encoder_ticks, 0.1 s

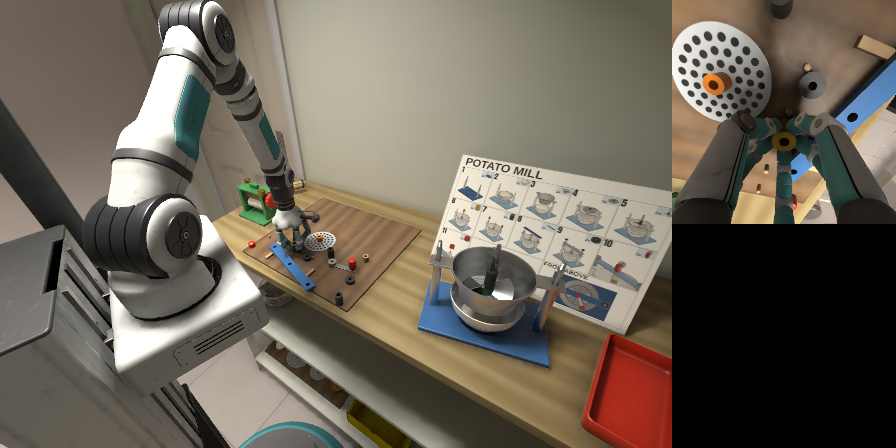R joints -43 44 114 0 22 -118, 402 316 1040, 0 0 -100, -94 34 0, 21, tips 0 -19 145, 18 -5 146, 11 15 145, -10 14 146, -18 -6 145. Torso joints 956. Base. Camera 96 -456 1650, 44 70 -56, 81 -58 -10
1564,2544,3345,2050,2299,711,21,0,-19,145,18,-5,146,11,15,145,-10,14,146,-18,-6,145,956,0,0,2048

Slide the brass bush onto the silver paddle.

1575,2507,3363,2050,2319,711,6,0,-9,141,2,0,137,2,3,137,-1,2,137,-3,0,137,956,0,0,2048
